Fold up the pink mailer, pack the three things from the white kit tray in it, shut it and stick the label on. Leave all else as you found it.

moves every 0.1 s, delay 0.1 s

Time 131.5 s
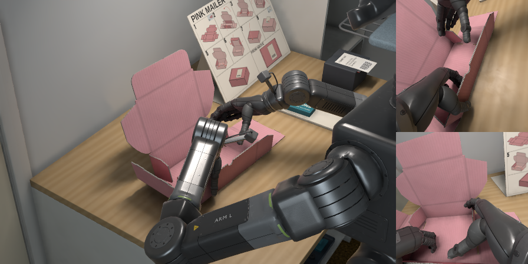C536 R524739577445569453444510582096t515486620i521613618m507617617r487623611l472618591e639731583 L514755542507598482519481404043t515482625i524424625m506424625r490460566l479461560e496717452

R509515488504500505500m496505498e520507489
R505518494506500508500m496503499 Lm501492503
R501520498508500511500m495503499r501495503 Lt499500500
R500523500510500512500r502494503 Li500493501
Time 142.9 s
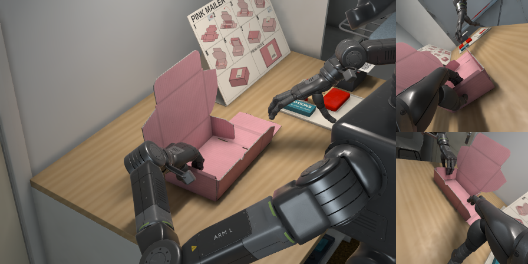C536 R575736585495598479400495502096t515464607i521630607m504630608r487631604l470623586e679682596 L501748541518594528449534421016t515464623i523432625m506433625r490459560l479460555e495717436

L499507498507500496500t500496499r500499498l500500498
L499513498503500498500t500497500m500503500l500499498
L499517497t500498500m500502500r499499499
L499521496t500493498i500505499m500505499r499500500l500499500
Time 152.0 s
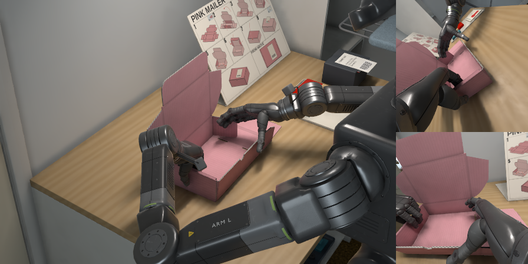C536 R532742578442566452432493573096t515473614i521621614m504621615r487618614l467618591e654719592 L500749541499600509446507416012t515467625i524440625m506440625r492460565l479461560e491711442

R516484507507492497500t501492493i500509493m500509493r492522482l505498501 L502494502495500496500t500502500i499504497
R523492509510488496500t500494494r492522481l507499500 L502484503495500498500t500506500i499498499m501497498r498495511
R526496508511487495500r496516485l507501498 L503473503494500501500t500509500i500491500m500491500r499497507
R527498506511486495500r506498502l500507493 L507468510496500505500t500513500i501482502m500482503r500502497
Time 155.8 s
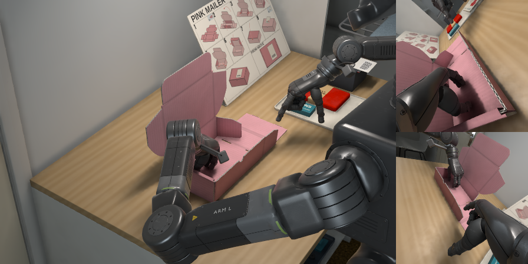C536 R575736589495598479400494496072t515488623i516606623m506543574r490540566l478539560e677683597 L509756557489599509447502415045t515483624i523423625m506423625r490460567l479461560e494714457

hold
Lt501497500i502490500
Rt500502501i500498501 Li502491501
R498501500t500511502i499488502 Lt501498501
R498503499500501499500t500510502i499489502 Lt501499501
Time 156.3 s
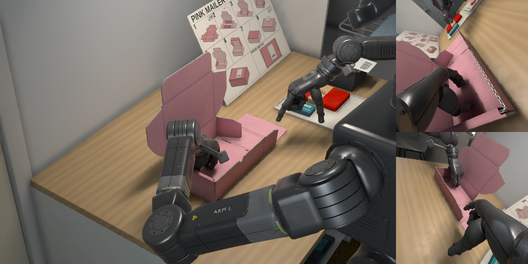C536 R575736589495598479400494496070t515489623i516605624m506543574r490540566l478539560e677683597 L509756557488599509447502415044t515481624i524423625m506423625r490460567l479461560e494714457

R499504498t500512501
R499504497500502500500t500503500i500496500 Lt501500500i502490501
R499504497500502500500t500502500i500496500
R498505497t500499500i501500500 Lt501501500
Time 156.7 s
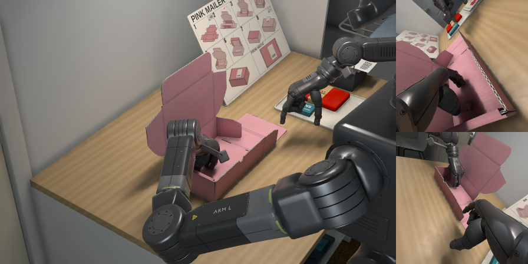C536 R575737589495598479400495497053t515501625i515594626m506543574r490540566l478539560e677683597 L509756557488599509447501415043t515481624i524423625m506423625r490460567l479461560e494714457

R498505498500501500500t500510501i500492501m500500499r500500499l501500499 Lt501501501
R498505497499502500500t500501500i500499500m501500500r501500500l501500500
R499504497t500502500i500496500r500500499 Lt501502501
R499504497500502500500t500512500i501487500m500500498r500500498l500500498 Li502489501
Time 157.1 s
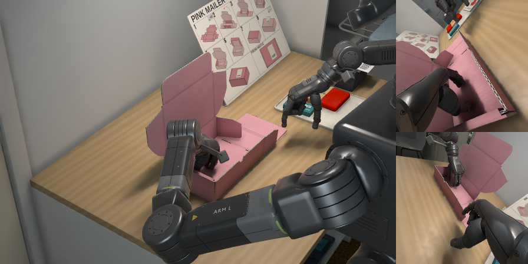C536 R574738587495598479400494500045t515505625i515588626m506543574r490540566l479539559e677683597 L509756557488599509447501415044t515482624i524423625m506423625r490460567l479461560e494714457

R499504498t500498500i500501500m499500500r499500500l499500500 Lt500503501
R498505497500502499500t500507500i500493500m500500499r500500499l500500499
R495513499t500493499i500509499m500500501r500500501l500500501 Lt500504500i502488501
R489525501i500506499m500500501r500500501 Lt500504500
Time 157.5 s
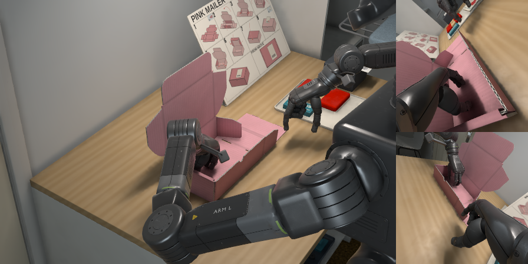C536 R575740586494598479400495502041t515508626i515584626m506543573r490540565l478539559e678684597 L509756557488599509447501415044t515482625i524423625m506423625r490460567l479461560e494714457

R481526509499498500500t500494499e481518507 Lt500505500
R472516518498496500500 Li502487501
R464507522495494500500 Lt500505501
R460506517492492499500
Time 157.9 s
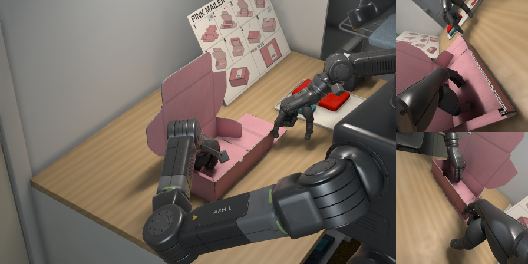C536 R568748589495597478400495500048t515503625i515590625m506543574r490540566l478539559e671690599 L509756557488599509447502415044t515483624i524424625m506423625r490460567l479461560e494714457

R459506505491490498500i499502500 Lt500505501i502486501
R460505492490489498500 Lt500506501
R466503479490488497500 Li502485501
R475501470491488497500i500502500
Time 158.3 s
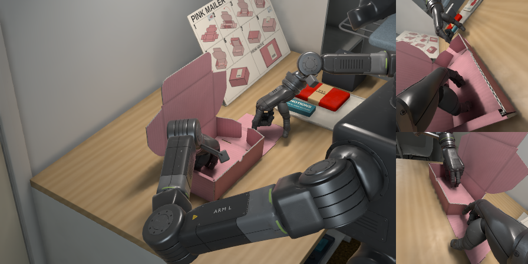C536 R553750591501594466401496488048t515503624i515590626m506543574r490540566l478539559e652701602 L509756557488599509447502415044t515483624i524424625m506423625r490460567l479461560e494714457

R489501464491489497500 Lt500507500
R502503463492490497500 Li502484500
R508503471494493498500
R505502486497496499500 Lt500508500i503483500
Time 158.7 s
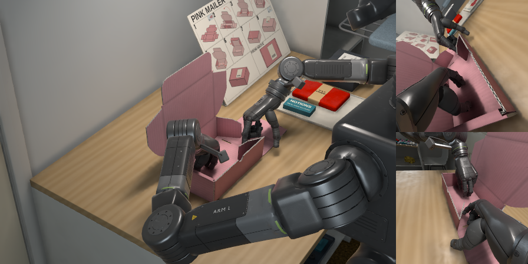C536 R549751577511589455404498473049t515503624i514591626m506543574r490540566l478539559e642706601 L509756557489599509447502415044t515483624i524424626m506423625r490460567l479461560e494714457

R498499506501501500500
R492497522504506501500i502500500 Lt500508501
R496495534507510503500 Li502482500
R506495538509511503500i501500500e519486504
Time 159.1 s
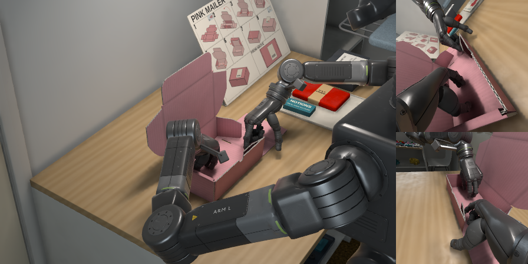C536 R548750579510589456403498475050t515503624i515592625m506543574r490540566l478539559e644705602 L509756557489599509447502415047t515484624i524422626m506423625r490460567l479461560e494714457

R518495539508510502500t500503496i500494494e527483503
R526495539506507502500t500505492i499489486 Lt500501500i500494500
R524497533504500503500i499494492 Lt501491499i499504500m500503499r500500498l500500499
R514499525504491505500t500503493i500497492 Lt502481497i499510499m500507498r500500497l501500497
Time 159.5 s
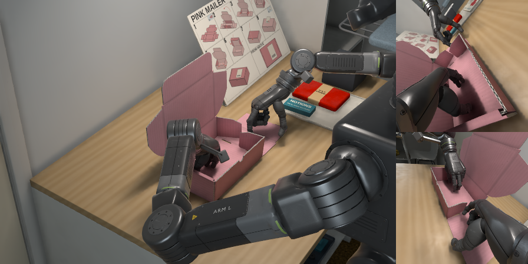C536 R554749592502593464401497485042t515507621i515584619m506543574r490540566l478539559e652700602 L509756557489599509447502415053t514488625i524416626m506423625r490460567l479461560e494714457

R504501516505485506500t500505494i500500499 Lt503472495i499515499m499511497
R499502513505483507500t500508498i501493498m500500499r500500499l501500499 Lr500500497l501499497
R499501512506482508500t500502496i500499497m500501500r500501500l501500500 Lt502489498i500513499m500502500r500500497l501499497
R499501511506481508500t500502499i500497499m500500499 Lt499519504i501502501m501490503r500500502l500500503
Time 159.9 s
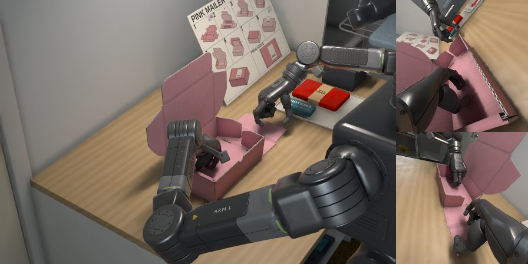C536 R558749601499595470405490469034t515513613i515581613m506543574r490540566l479539559e653701602 L510756558490599510447503415023t516465621i523421625m506433622r490460563l479461556e495714457

R499500511506481508500t500507499i500494499m500500497r500501498l500500498 Lt498522504i501501501m501489503r500499503l500500503
R499501511505482508500t499500500i500500499m500500501r500500501l500500501
R499502512505482508500t500503499i500497498m500500499r500500499l500500499 Lt499517502r500500502l500500502
R499502512506482507500t500495498i499505500m500500502r500500501l500500501 Lt500517502i501503501
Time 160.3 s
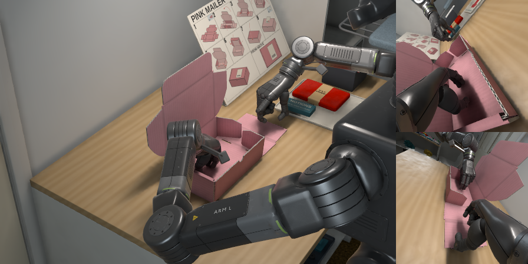C536 R558749606495597476418483445027t515518612i516575611m506544572r490541565l479539558e647703602 L510756558490599511447504415036t515473623i523421625m507423625r490460565l479461558e495714457

R499501512506482507500i500504500r500500501 Lt500517502
R499501511506482508500t500497498 Lt500518502
R497509510504486506500t500499499 Lt500517501i501503500
R493519510503491503500e480504499 Lt501517501
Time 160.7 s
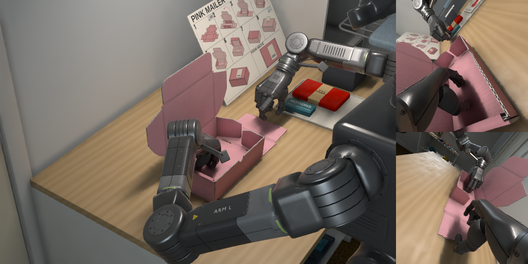C536 R558750611489598482436479426033t515514610i516580611m506544574r490540566l479539559e641704602 L510756558489599510447503415043t515480624i524421626m507423625r490460566l479461560e495714457

R493521507e484503499
R495512503 Lt501514501
Li501503500
Lt501511500
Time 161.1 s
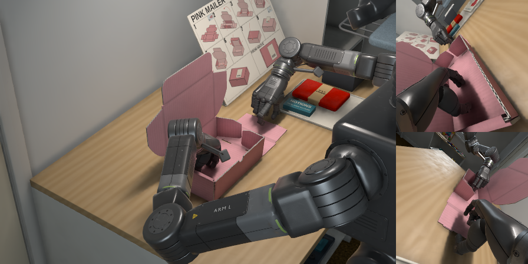C536 R556757614488598483443479421033t515514609i516580610m506544574r490540566l479539559e635705602 L510756558489599509447502415050t514487625i524421626m507423625r490460566l479461560e494714458

Lt502508500i501504500
Lt502506500
Lt502503500
R500499499 Lt502500500i500505500
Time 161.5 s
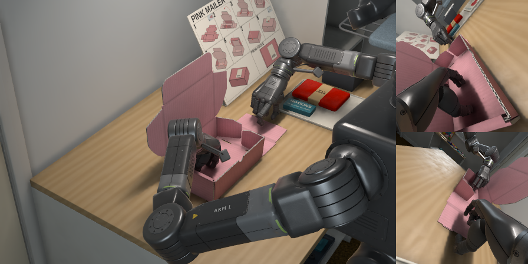C536 R555757613488598483443479421033t515514609i516580610m506544574r490540566l479539559e635705602 L509756558489599509447502415056t515492625i524421626m507423625r490460566l479461560e494714458

Lt501498500
Lt501496500
Lt502494500i500506499
Lt502493500i500507499
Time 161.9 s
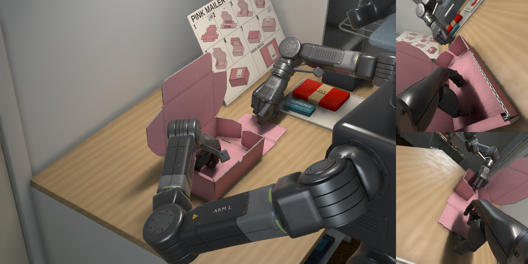C536 R556756613488598483443479421033t515514609i516580610m506544574r490540566l479539559e635705602 L509756558489599509447502415056t515492624i524420625m507423625r490460566l479461560e494714458

Lt502492500
R497499500500501501500 Lt502491500i500509500
R490496503503507503500 Lt502489500
R482492506506512505500 Lt502488500i499510500
R477490508508515506500 Lt502486500i499511500
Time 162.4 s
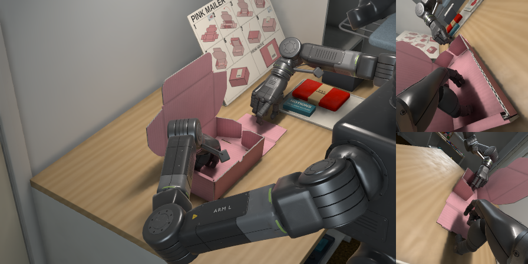C536 R554756614486598485441479422033t515514609i516580610m506544574r490540566l479539559e636705602 L509756558489599509447502415056t515491624i524419625m507423625r490460566l479461560e494714457

R475490507508516507500 Lt502485500
R475491504508515506500 Lt503485499i500512499
R476492497507513506500 Lt503486499i500513499
R478495482505508504500 Lt503487499
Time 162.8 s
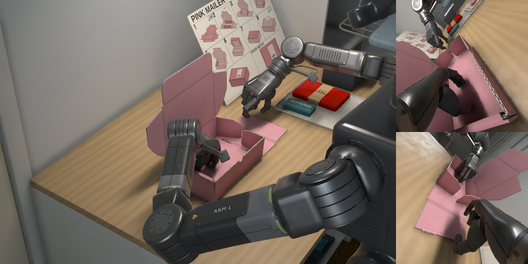C536 R545752617476597499427481434033t515514609i516580610m506544574r490540566l479539559e640705602 L509756558489599509447502415051t515487625i524419626m507423625r490460566l479461560e494714458

R482498469504506503500
R488499463507508504500 Lt502489499i499513498
R494500464510511506500 Lt502491499i499513498
R493500465511511507500 Lt502494499
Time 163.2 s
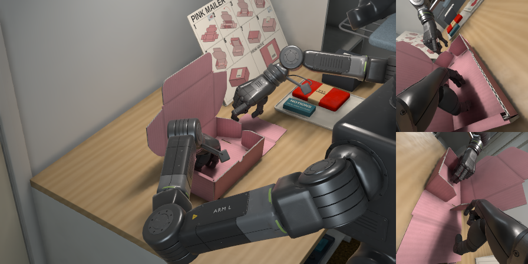C536 R538751608471595510421482442033t515514609i516580610m506544574r490540566l479539559e643706601 L509756558489599509447502415043t516480624i524421626m507423625r490460566l479461560e494714458

R487500468511510506500 Lt502496500
R479500472511510506500 Lt502497500
R474501477511509505500i499500500 Lt502497500i500507500
R471500485510508505500 Lt502498501i500506500
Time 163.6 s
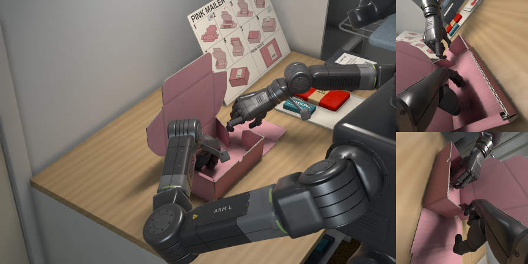C536 R534751595466589529414483451033t515514609i516580610m506544574r490540566l479539559e646709599 L509756558488599509447501415040t515479624i523426625m507423625r490460566l479461560e494714458

R471500493510508504500 Lt502499501i500505500
R472500499509508503500 Lt502500501i500504500
R476501503507506502500 Lt502501500i500503500
R485500503504503501500 Lt502502500i500502500
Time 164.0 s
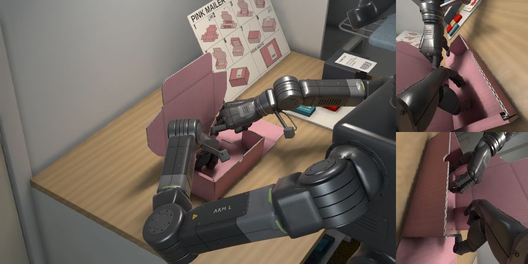C536 R523750592465583544411484458033t515514609i515580610m506544574r490540566l479539559e637718595 L509756558488599509447501415040t515479624i523427625m507423625r490460566l479461560e494714458

R497500502501500500500 Lt502503500i500501500
R514501501496497498500i499503501 Lt502503501i501500501
R529501501491493496500i499503501 Lt502504501i501499501
R536500507488491495500i499502500 Lt502505501i501498501
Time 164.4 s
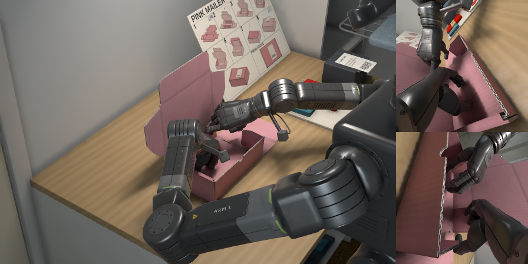C536 R522750592464582545410484459033t515514609i515580610m506544574r490540566l479539559e636719594 L509756558489599509447502415040t515480624i523427625m507423625r490460566l479461560e494714458

R535499516487490495500 Lt502506501
R528500527487490494500i500500499e522472512 Lt502507501i501497501
R523500534487490493500i500499500e511482507 Lt502508501i501496501
R521499537489490494500 Li501495501
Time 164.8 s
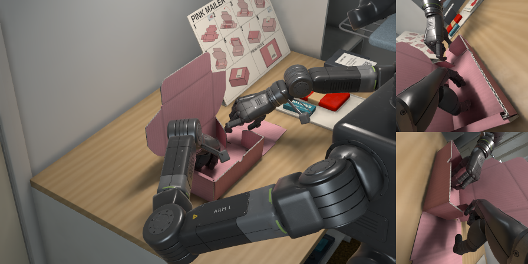C536 R535751597466590527415483450034t515514609i515581610m506544574r490540566l479539559e647707600 L509756558489599509447502415040t515480624i523427625m507423625r490460566l479461560e494714458

R522498535492491496500 Lt501509501i501494501
R524498528494492497500 Lt501510501i501493501
R525499520494491496500 Lt501511501i501492501
R521500510493489494500 Li501491501
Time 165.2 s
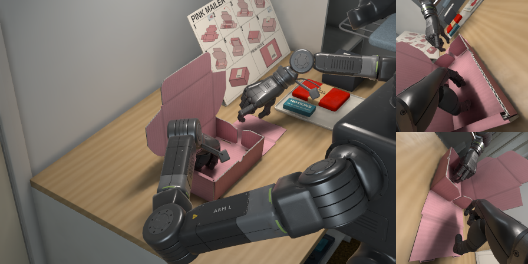C536 R544751610469594512421481442034t515514609i515581611m506544574r490540566l479539559e650704601 L509756558489599509447502415040t515480624i523427625m507423625r490460566l479461560e494714458

R515499503492486493500 Lt501512501i501490501
R512499500492485492500 Lt501513501
R512499500492484492500 Lt501514501i502489501
R513499499491484492500 Lt501515501i502488501
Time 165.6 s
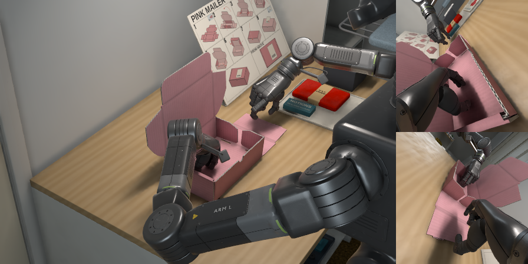C536 R553750612478597495432481429034t515514609i515581611m506544574r490540566l479539559e645703602 L509756558489599509447502415040t515480624i523427625m507423625r490460566l479461560e494714458

R511502500491486493500 Lt501515501i502487501
R503513503494491495500 Lt501515501i502487501
R495522505 Li502486500
R494517503500499499500
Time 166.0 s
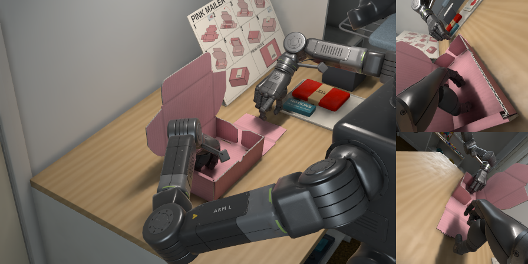C536 R557752612487598483442479421034t515514609i515581611m506544574r490540566l479539559e638704602 L509756558488599509447501415047t515485625i524424625m507423625r490460566l479461560e494714458

Lt501509500
Lt501506500
R499500500 Lt501503500i501494501
Lt501502500i501495501
R497505499501500499500 Lt501500499
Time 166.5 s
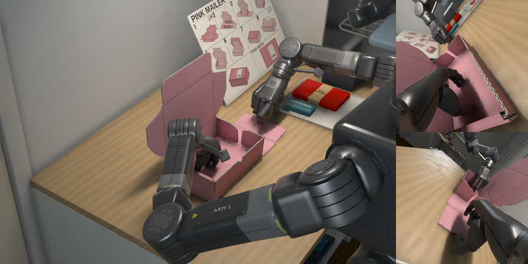C536 R556756613488598483443479421034t515514609i515581611m506544574r490540566l479539559e635706602 L509756558488599508447501415055t515491625i524418625m507423625r490460566l479461560e494714458

R496511497502500498500 Lt501499499i500496501
R495512496503500498500 Lt501498500i500497501
R496507496 Lt501496500i500498501
R495503495 Lt501495500i500499501
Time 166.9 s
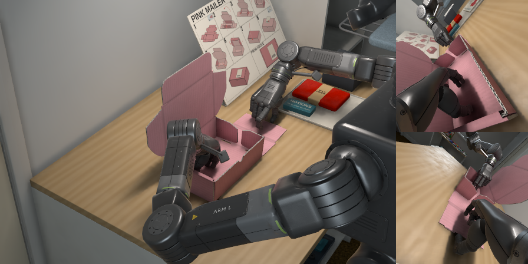C536 R555759612489598485443482420033t515514609i515581611m506544574r490540566l479539559e634707601 L509756557489599509447502415055t515491624i524418625m507423625r490460566l479461560e494714457

R495502495 Lt502494500i501500501
R494502494 Lt502493500i501501501
R494502492 Lt502491501
R494502492t500501501e498499501 Lt502490500i500502500
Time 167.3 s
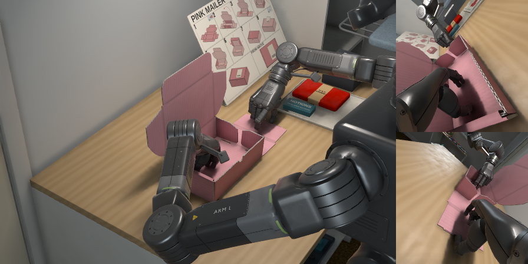C536 R554759611490599487442483420035t515512609i515581611m506544574r490540566l479539559e635707601 L509756557489599510447503415055t515491624i524419626m507423625r490460566l479461560e494714457

Lt502489500
Rt501503500 Lt502489500i500502500
Rt501504500
Rt501505499 Lt502491500i501503501
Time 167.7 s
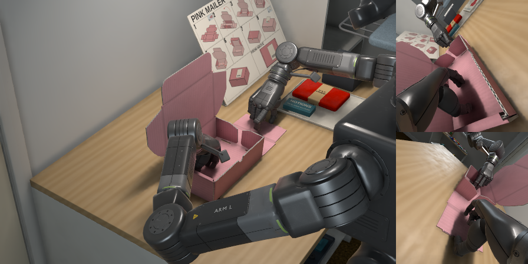C536 R553759610490599487442484420037t515510610i515581611m506544574r490540566l479539559e635706602 L509756558489599509447502415050t515486624i524420625m507423625r490460566l479461560e494714457

R495503495497499501500 Lt502492500
R496498495492499505500t501506499 L498517497i501504500
R495493495487499509500t501506499 L499518498
R495488494488500508500t500507498 Lt501495499i500504500
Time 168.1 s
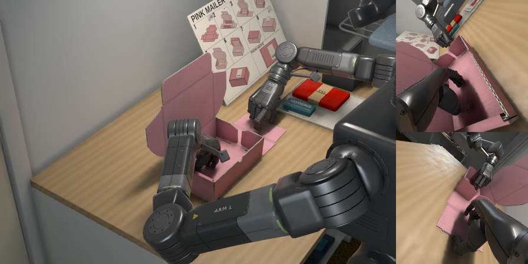C536 R553758610487597482443478421037t516510611i515581611m506544574r490540566l479539559e634707601 L509756558489599509447502415046t516482625i524421626m507423625r490460566l479461560e494714458

R494484493491500506500
R493480491496499503500t500509497
R491479489499499501500t500508497
R487478485501499499500t499508497 Lt502496500i501497501
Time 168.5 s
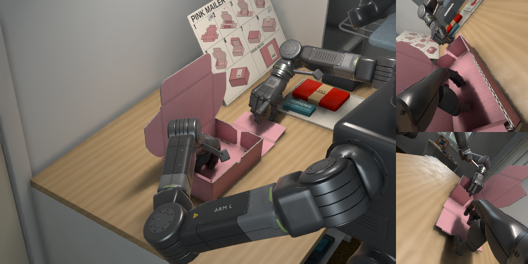C536 R553753609481594473444467424036t517511610i515581611m506544574r490540566l479539559e635707601 L509756558489599509447502415042t514482624i523427625m507423625r490460566l479461560e495714458

R484479480t499507497 Lt502498500i501495501
R482483477 Li501492501
R481489475500500500500t499504499 Lt503500501i501490502
R480497474e494501500 Lt504501501i502488502
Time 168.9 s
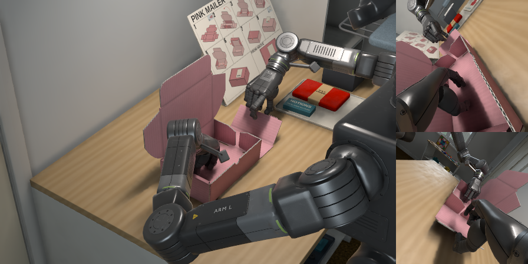C536 R548745603482595475445469423031t516516607i515581611m506544574r490540566l479539559e635705602 L509756558488599509447502415038t514480623i523430624m507423625r490460566l479461560e495714458

R483503479t498500504i500501502 Lt504502501i502487502
R498499500t497494513i500507511 Lt504504501i502486502
R513496519498500502500t499489517i500511514 Lt504505501i502484502
R521497530494501504500t502485513i500515510 Li502483502
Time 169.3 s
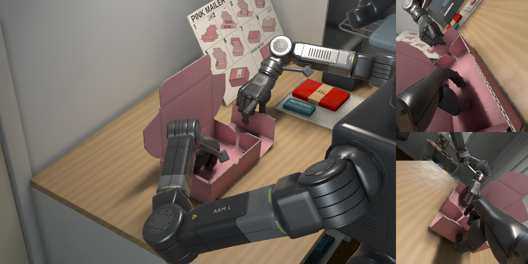C536 R544744598482595475445469423038t514512616i515586619m506544574r490540566l479539559e634705602 L509756558488599509447502415038t514479624i523429624m507423625r490460566l479461560e494714458

R520499529491502507500t504490506 Lt504507501i502482501
R516497524489504508500 L500516496t505508501i502480501
R511496517489506509500t500495500 L499516495t505509502i502479501
R505499509488507510500t498495499 L500515495t505510502i502479501
